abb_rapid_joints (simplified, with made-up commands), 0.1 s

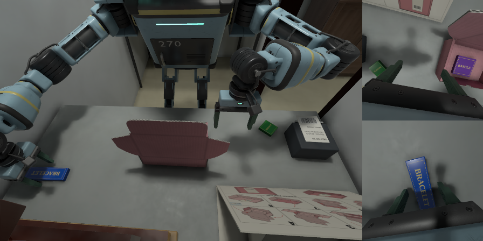R joints 97 42 -58 46 72 -91 -91, 626 -467 809, -1 9 -100, 100 1 0, 75. L joints 106 45 -73 120 77 -98 71, 470 188 914, 17 -1 -99, -1 -100 0, 99. Torso joints 379. Base. Camera 814 59 1390, -60 -7 -80, -7 100 -4
T_ROB_R: MoveAbsJ [96.9,42.0,-57.8,46.3,71.8,-90.9,-91.2], v10, fine, tool0;
T_ROB_R: g_MoveTo 74.5;
T_ROB_L: MoveAbsJ [105.9,45.5,-72.8,120.3,76.6,-98.0,71.0], v10, fine, tool0;
T_ROB_L: g_MoveTo 98.9;
Set_torso [379.4];
Set_base [0.0,0.0,0.0];

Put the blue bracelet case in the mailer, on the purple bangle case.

T_ROB_R: MoveAbsJ [95.8,41.3,-57.7,45.2,71.5,-89.3,-91.7], v150, fine, tool0;
